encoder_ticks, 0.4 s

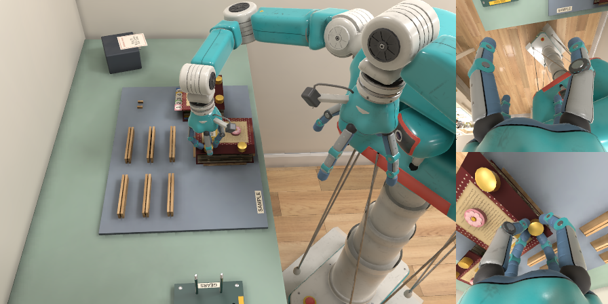R joints 12 73 -14 116 81 -95 69, 334 -422 73, -7 10 -99, 81 -57 -12, 21, tips 0 -14 126, 24 0 126, 0 21 124, -12 0 124. L joints 118 25 -65 83 -63 102 -1, 350 -35 397, 0 0 -100, 0 -100 0, 126, tips 0 73 123, 73 0 123, 0 -73 123, -73 0 123. Torso joints 444. Base. Camera 797 151 883, -45 -48 -75, -76 65 3
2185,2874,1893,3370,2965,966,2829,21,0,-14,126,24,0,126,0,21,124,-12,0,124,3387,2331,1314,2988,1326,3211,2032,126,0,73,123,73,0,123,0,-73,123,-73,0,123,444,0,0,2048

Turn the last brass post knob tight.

2183,2851,1902,3358,2953,951,3155,3,0,0,121,10,0,120,0,13,121,0,0,120,3387,2327,1313,2980,1324,3212,2027,126,0,73,123,73,0,123,0,-73,123,-73,0,123,443,0,0,2048
